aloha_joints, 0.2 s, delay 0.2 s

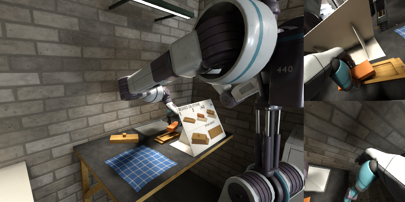R joints 58 14 -16 102 18 -111 19, 751 -170 1235, 0 0 -100, 100 0 0, 119, tips 21 -14 152, 30 130 154, 6 130 155. L joints 73 23 -86 76 107 -82 -96, 597 -13 882, 1 0 -100, 81 59 1, 44, tips 21 -24 153, 30 -89 155, 6 -89 155. Torso joints 569. Base. Camera -371 568 1317, 90 -37 -22, -38 -93 2
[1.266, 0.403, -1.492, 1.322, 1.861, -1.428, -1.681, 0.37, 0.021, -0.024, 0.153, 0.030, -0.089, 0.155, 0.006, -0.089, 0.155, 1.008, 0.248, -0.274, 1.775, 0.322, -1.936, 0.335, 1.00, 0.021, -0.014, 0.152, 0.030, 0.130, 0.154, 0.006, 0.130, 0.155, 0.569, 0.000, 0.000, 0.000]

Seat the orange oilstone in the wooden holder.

[1.259, 0.457, -1.540, 1.382, 1.840, -1.550, -1.902, 0.25, 0.023, -0.047, 0.149, 0.029, -0.073, 0.151, 0.006, -0.081, 0.152, 1.005, 0.249, -0.273, 1.774, 0.322, -1.934, 0.334, 1.00, 0.021, -0.014, 0.152, 0.030, 0.130, 0.154, 0.006, 0.130, 0.155, 0.569, 0.000, 0.000, 0.000]
